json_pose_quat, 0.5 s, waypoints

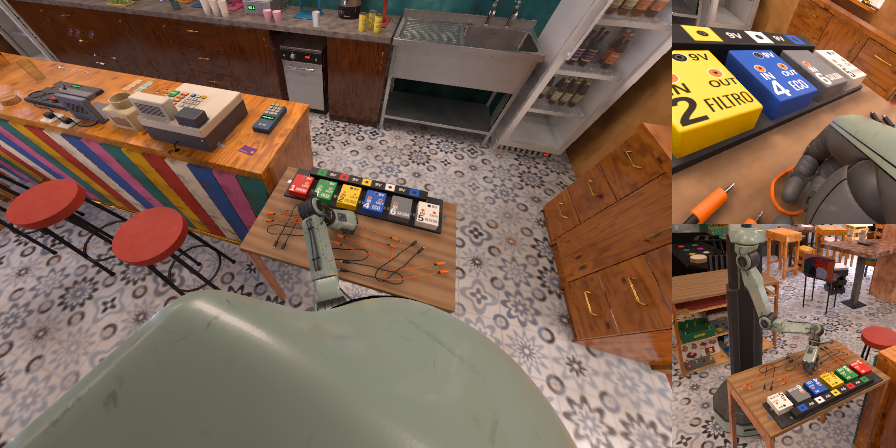R 519 337 -3, 11 13 -99, 71 -70 -1, 5, tips 22 39 128, 24 74 131, 8 52 89, -13 48 80. Base. Head 38 57. Camera 85 43 817, 44 34 -83, 61 -79 0
{"arm": {"position": [0.519, 0.337, -0.003], "rotation": [0.037, -0.919, -0.385, -0.077], "gripper": 0.005, "thumb": [0.022, 0.039, 0.128], "index": [0.024, 0.074, 0.131], "middle": [0.008, 0.052, 0.089], "ring": [-0.013, 0.048, 0.080]}, "base": [0.000, 0.000, 0.000], "head": [0.655, 0.988]}

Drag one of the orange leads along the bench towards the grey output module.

{"arm": {"position": [0.519, 0.337, -0.004], "rotation": [0.037, -0.919, -0.384, -0.077], "gripper": 0.000, "thumb": [0.022, 0.046, 0.128], "index": [0.024, 0.065, 0.131], "middle": [0.008, 0.053, 0.089]}, "base": [0.000, 0.000, 0.001], "head": [0.653, 0.988]}
